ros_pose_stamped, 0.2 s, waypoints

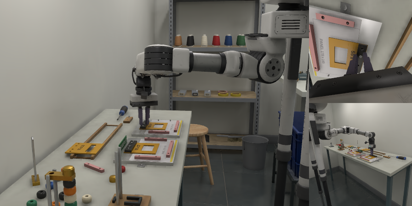R 687 -203 37, 0 -1 -100, 91 43 0, 16. Base. Camera 430 1196 425, 15 -97 -21, -99 -15 -1
pose: {position: {x: 0.6867, y: -0.2033, z: 0.0369}, orientation: {x: 0.536, y: 0.844, z: -0.002, w: 0.003}}
gripper: {position: 0.0163}
base: {forward: 0.0000, left: 0.0000, turn_left: 0.000}

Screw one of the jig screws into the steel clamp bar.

pose: {position: {x: 0.6861, y: -0.2027, z: 0.0375}, orientation: {x: 0.533, y: 0.846, z: 0.000, w: 0.000}}
gripper: {position: 0.0154}
base: {forward: 0.0005, left: -0.0001, turn_left: 0.000}
